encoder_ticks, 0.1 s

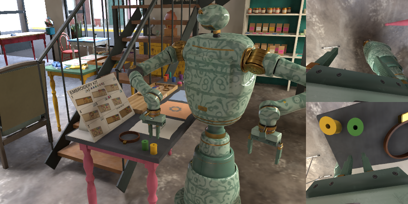R joints 75 25 -93 95 100 -97 82, 441 -85 881, -1 0 -100, 34 -94 -1, 27. L joints -42 76 20 132 89 -90 64, 259 402 891, 0 0 -100, 0 -100 0, 110. Torso joints 370. Base. Camera 1300 796 1520, -65 -67 -35, -71 70 -2
2902,2333,993,3133,3185,949,2981,27,1566,2910,2270,3545,3065,1024,2771,110,370,0,0,2048

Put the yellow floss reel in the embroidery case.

2901,2334,994,3135,3183,950,2980,22,1566,2911,2270,3545,3064,1025,2771,110,370,0,0,2048
